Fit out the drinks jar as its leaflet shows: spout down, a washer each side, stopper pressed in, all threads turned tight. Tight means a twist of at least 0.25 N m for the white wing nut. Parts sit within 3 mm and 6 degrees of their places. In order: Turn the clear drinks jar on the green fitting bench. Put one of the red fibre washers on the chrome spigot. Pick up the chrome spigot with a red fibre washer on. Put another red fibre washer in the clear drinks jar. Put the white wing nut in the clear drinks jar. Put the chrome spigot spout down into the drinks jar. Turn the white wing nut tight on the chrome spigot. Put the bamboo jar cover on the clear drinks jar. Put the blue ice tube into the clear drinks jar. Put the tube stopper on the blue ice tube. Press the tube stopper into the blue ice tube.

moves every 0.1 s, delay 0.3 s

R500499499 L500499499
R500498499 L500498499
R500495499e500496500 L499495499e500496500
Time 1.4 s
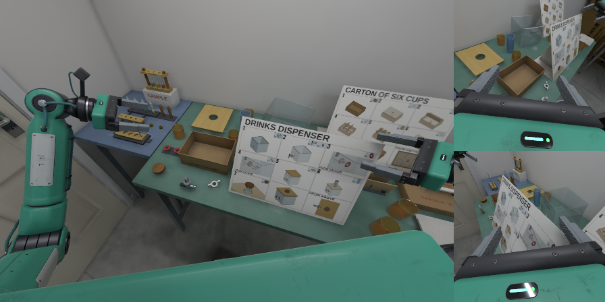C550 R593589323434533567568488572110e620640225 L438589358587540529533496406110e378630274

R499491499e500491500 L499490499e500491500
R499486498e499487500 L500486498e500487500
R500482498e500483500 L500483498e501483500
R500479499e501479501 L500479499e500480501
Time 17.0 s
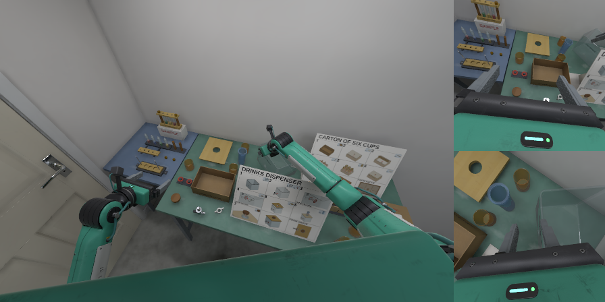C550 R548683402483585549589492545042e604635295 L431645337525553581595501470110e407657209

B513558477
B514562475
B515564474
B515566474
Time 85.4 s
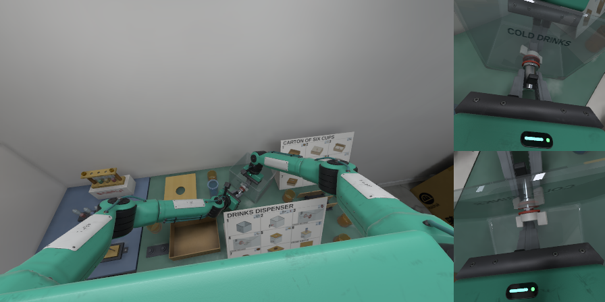C550 R525723365473591470426500567000e587620320 L515720358556557560574498432020e415634294

R493484504
R489486507
R490483506
R493482503
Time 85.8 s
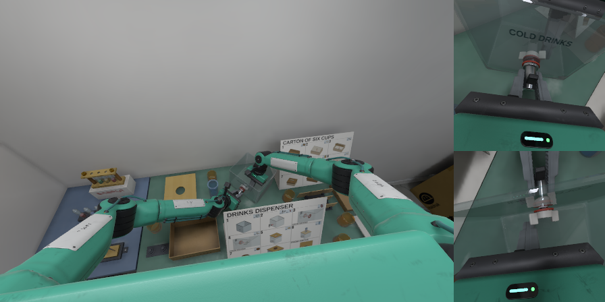C550 R529719362473591470426500567000e595618319 L514720359556557560574498432020e415634294

R491489505
R488499509
R487506509
R489510508
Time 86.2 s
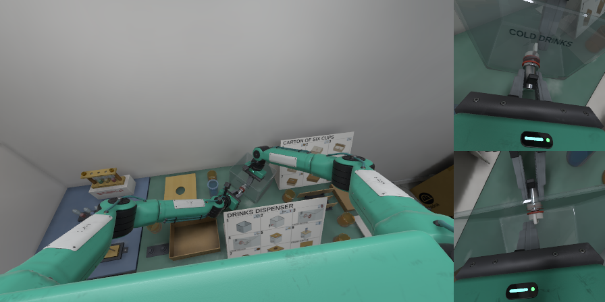C550 R526712364473591470425500567000e595615321 L515720359556557560574498432020e416634294

R486508510
R483505512
R489509507
R498514500
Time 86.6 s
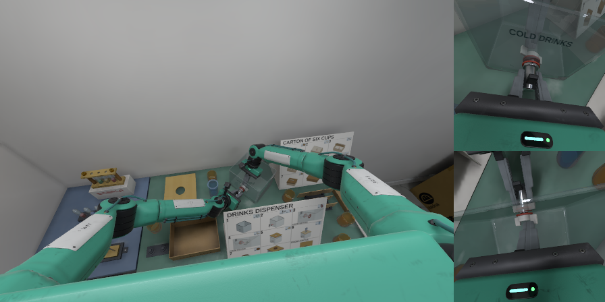C550 R522714368473591469426500567000e587617323 L515720359556557560574498433020e416634294

R506514493e495505498
R508512490
R507514492
R505516493
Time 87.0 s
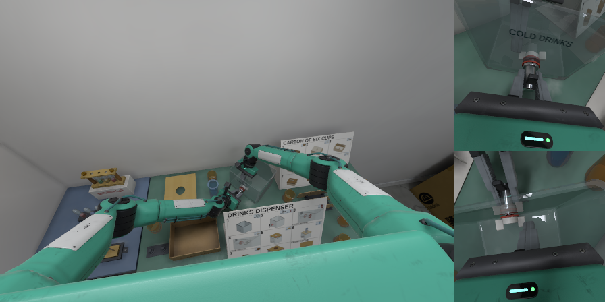C550 R518719372473591469426500567000e579620323 L515720359556557559574498432020e416634294

R507509491
R511499489
R512491489
R511487489
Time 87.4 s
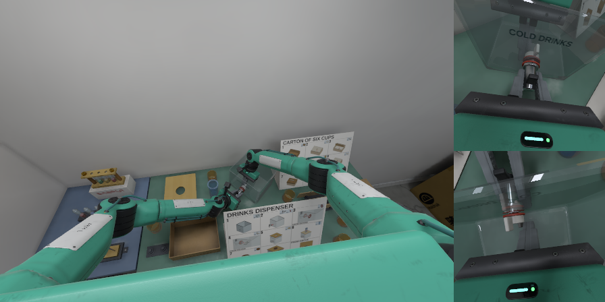C550 R520725369473591469426500567000e578622322 L515720359556557560574498432020e416634295

R512489486
R514492484
R511490488
R505486494
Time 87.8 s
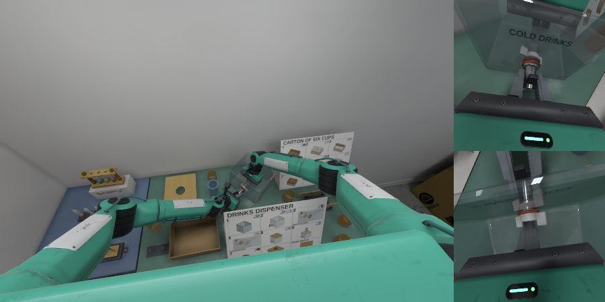C550 R525723365473591470426500567000e587621320 L515720358556557559573498432020e415634294

R496485500e499492507
R489486505
R490482506
R492481504
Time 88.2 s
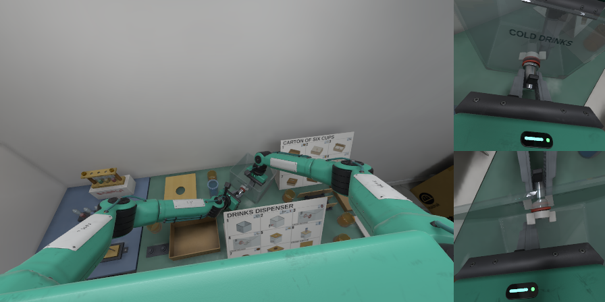C550 R529719362473591470426500567000e595618318 L515720358557557559573498431020e415634294

R490488506
R488498509
R487506509
R488510508
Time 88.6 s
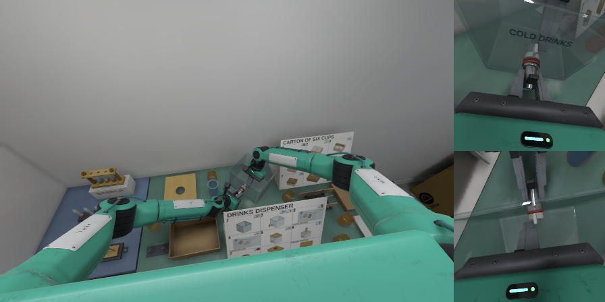C550 R526712364473591470426500567000e595615321 L515720358556557560574498432020e415634294

R485508510
R483505512
R489509507
R498514499
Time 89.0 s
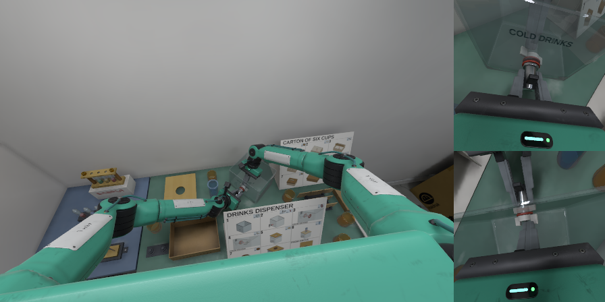C550 R521714368473591469426500567000e588617323 L515720359556558560574498433020e416634295

R505514493
R508512490
R507514492
R505516494
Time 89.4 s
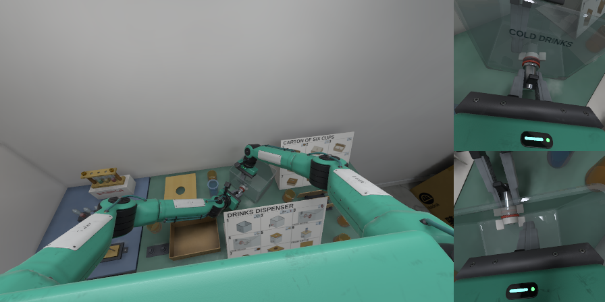C550 R518719371473591469426500567000e579620323 L515720359556558560574498432020e416633295

R507509492
R510499488e514497498
R511491488
R510487489
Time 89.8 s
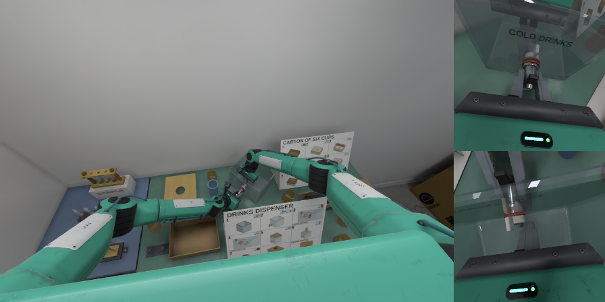C550 R520726368473591469426500567000e580623321 L515720359556558560574498432020e416633295

R513488486
R515491483
R511489487
R505484494
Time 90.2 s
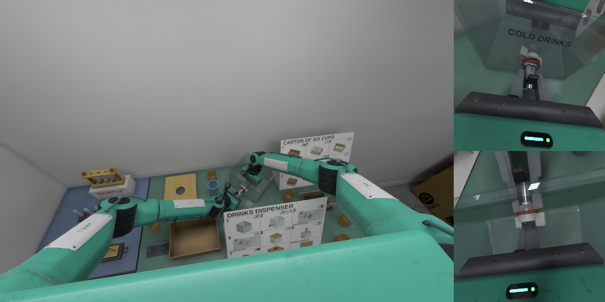C550 R524723365473591470426500567000e587621320 L515720358556558559574498432020e415634294

R498483499
R491484503
R490481504
R490477504
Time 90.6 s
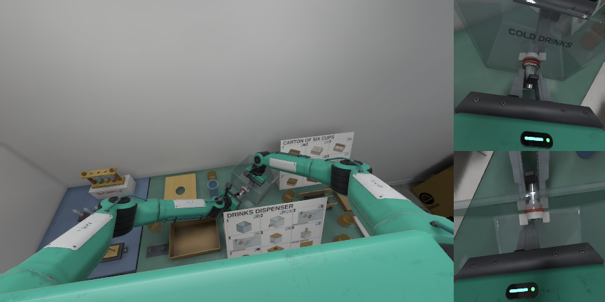C550 R528719362473592471426499567000e595618318 L515720357558558558572498430020e415633295

R487482505
R482488508
R477497512
R474504515
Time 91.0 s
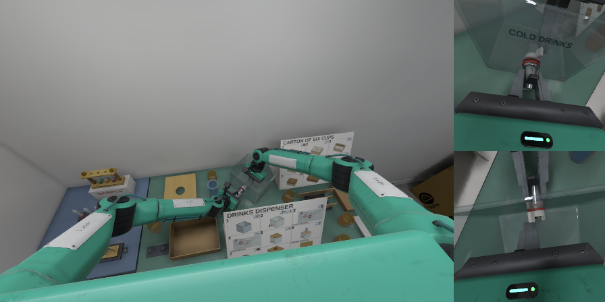C550 R526714363474592470426501567000e595616320 L514720358556558559573498432020e415633294

R478508511e469506507
R484509505
R488508500
R490508497
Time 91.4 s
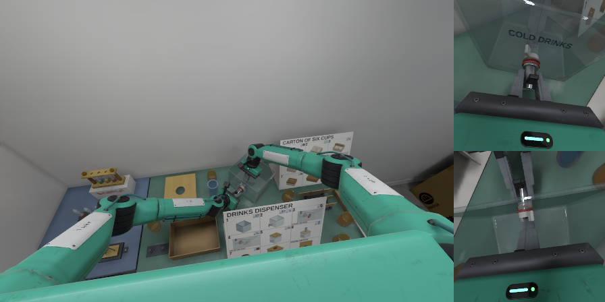C550 R520714370475592469425502567000e585617324 L513720359555559560574499433020e415633296

R491507496
R491508495
hold
hold
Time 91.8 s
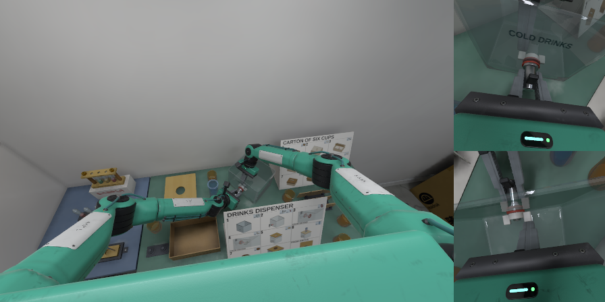C550 R518717371474592469425501567000e580618324 L513720359555559560574498433020e415632296

hold
R491507494
R491508494
R491509494
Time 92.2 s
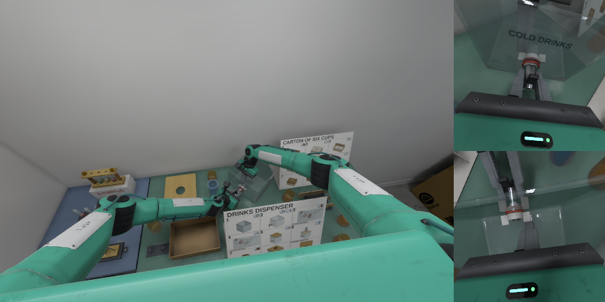C550 R518718372474592469425501567000e580619324 L513720360555558560574498433020e415633296

R491510494
hold
hold
R490510493
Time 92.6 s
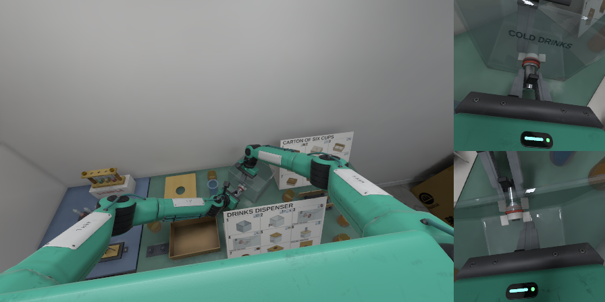C550 R518718372474591469425501567000e579619325 L513720360555558560574498433020e415633296

R490511493
R490512493
R490513492
hold
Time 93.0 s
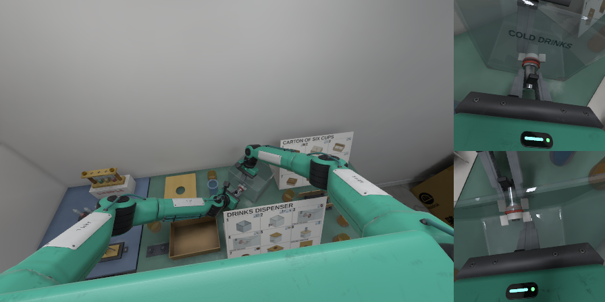C550 R518718372474591469425501567000e579619325 L513720360555558560574499433020e415633296

R490513492
hold
hold
R491505494
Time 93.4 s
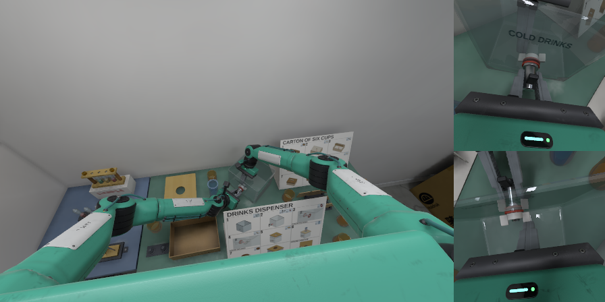C550 R518718372474591469425501567000e578619325 L513720360555558560574499433020e415633296

R493496496
R495482498
R497466500 L505501499500500499522
R503453503e522476508
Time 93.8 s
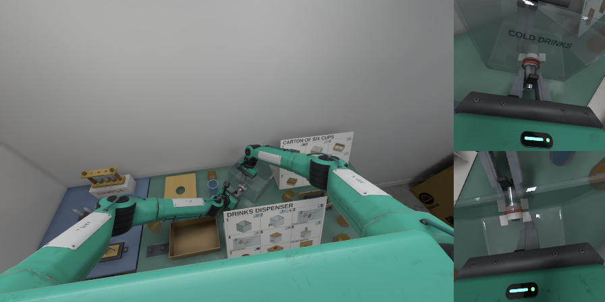C550 R518718371474591469425501567000e579619324 L513719359555558560574499433020e415633296

R508451505e522474508
R515453505e524476505 L501499499
R522457504e526478501
R525459502
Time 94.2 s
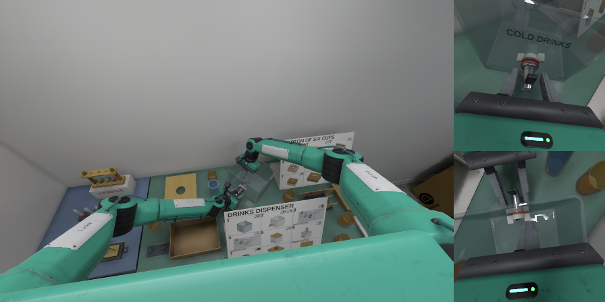C550 R519700372473592470425500567000e590610326 L515720359555558560574498433042e416633295

R525459502 L499497498
R525460502 L495489494
R525460502 L490481490
R524460502e520480496 L488477488
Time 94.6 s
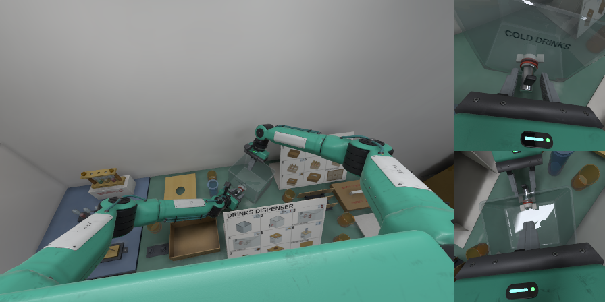C550 R528684374473591470426500567000e600602325 L515720359556558560574498433042e416633294

R524459502e518478497 L488475488501502500500
R525459502 L486467493502506499500
R524460502 L482460497503511499508
R520467501 L474459500503512498500
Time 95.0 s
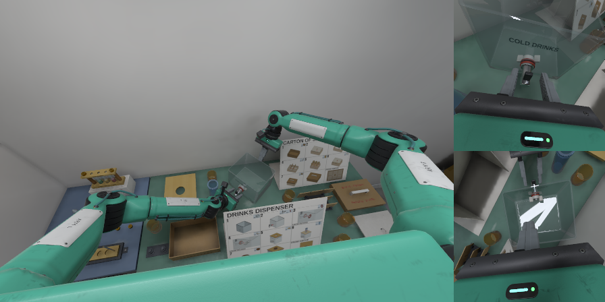C550 R541664375473591470425500567000e614591322 L510710354556558560574498432042e406627297

R515474501 L466464501502511498523
R507485500 L459473501501510499500
L454483501501510500525
L451497500500510501500
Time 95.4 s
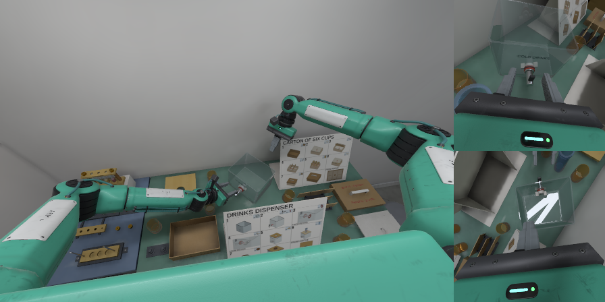C550 R550651377473591470425500567000e620585320 L501695354565555553564499423060e394617300

R500500498 L451509499500509502503
L453517498500509502500
L454522497499510502500
L455524495499510502500
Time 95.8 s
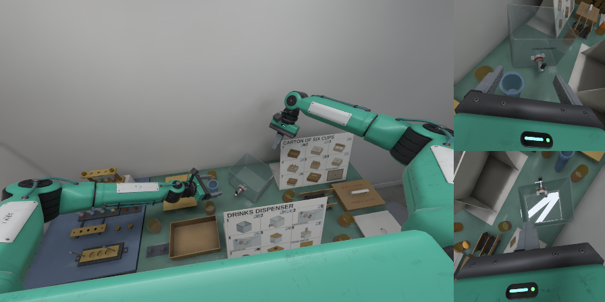C550 R551649377473591470425500566000e622584319 L481691354571555543552500414097e377607294

L456525494500510502500
L456525493500510501500
L456523493500510500500
L455520492500510499500
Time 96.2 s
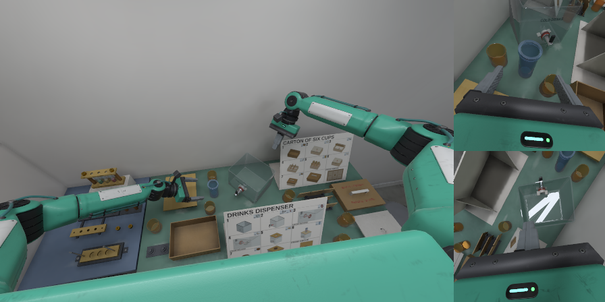C550 R552649377473591470425500566000e622584319 L461701353575558531538500407097e369612282

L455517492500509499500e502506496
L461511493500508499500
L470505495500506499500
R500499499 L483502496500503500500
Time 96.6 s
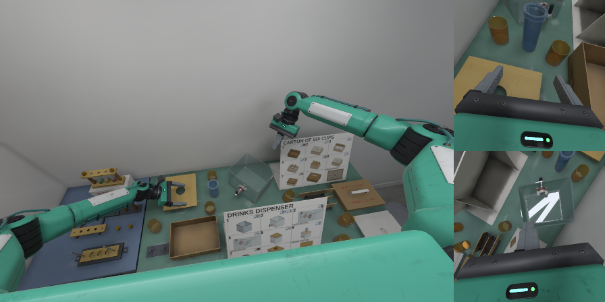C550 R552649377473591470425500566000e622584319 L441710350579558519523500403097e368618274

hold
hold
hold
hold
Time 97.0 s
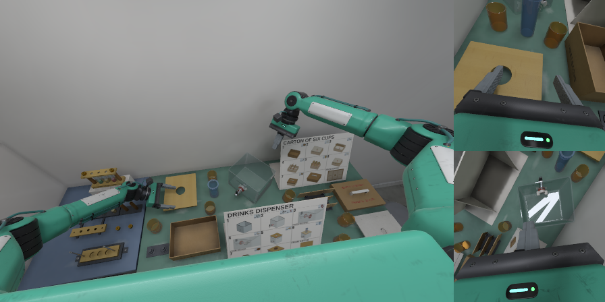C550 R552649377473591470425500566000e622584319 L430713348581557513516500401097e368618274

hold
L501500499
hold
L501499499
hold
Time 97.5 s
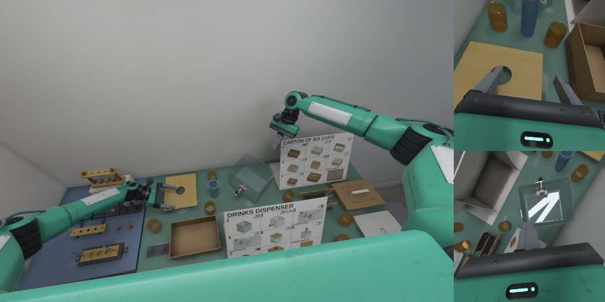C550 R552649377473591470425500566000e622584319 L430713348581557513516500401097e368618274

hold
L507510501
L514520502
R501500499 L514523501
L509521501
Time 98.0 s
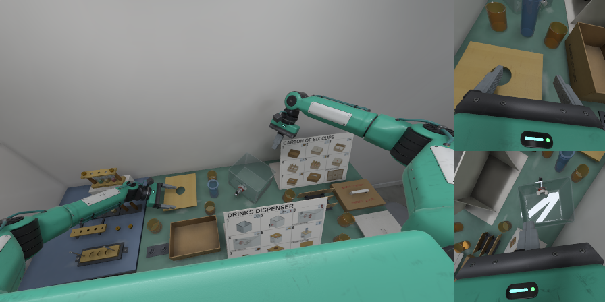C550 R551649377473591470425500566000e622584319 L431713348581557513516500401097e368619274

L505518499
L502514498
L500508499
hold
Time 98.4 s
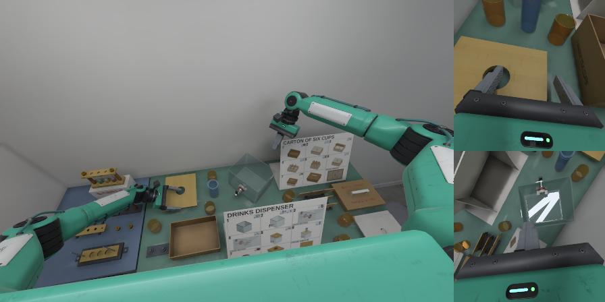C550 R552649377473591470425500566000e622584319 L436723349581557513516500401097e378627277

hold
L500499499500500500460
L500499499500500500460
L500499499500500500460
